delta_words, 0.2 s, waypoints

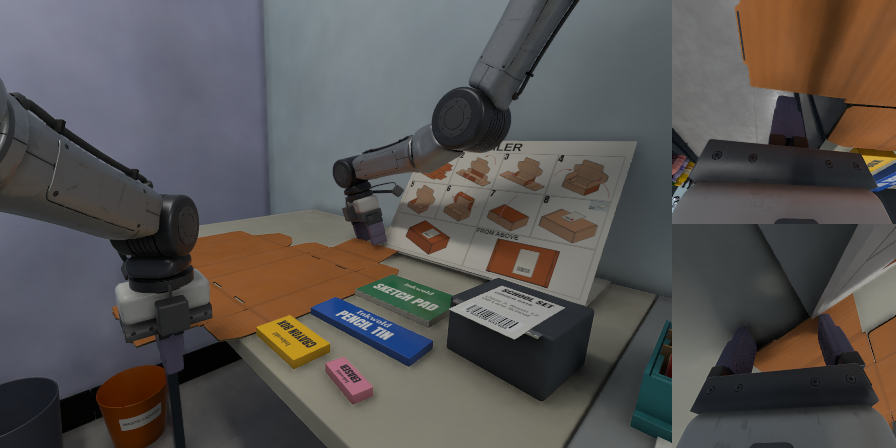R 91 234 841, 29 95 -11, 32 -21 -93, 77. L -207 268 387, 0 100 0, 79 0 61, 0. Base. Camera 260, 0 23 97, 100 -1 0

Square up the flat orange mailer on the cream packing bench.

R right 10 down 19 tipaway 2 ccw 9 tipleft 4 close 5 L right 5 down 1 near 3 tipaway 0 B500500500
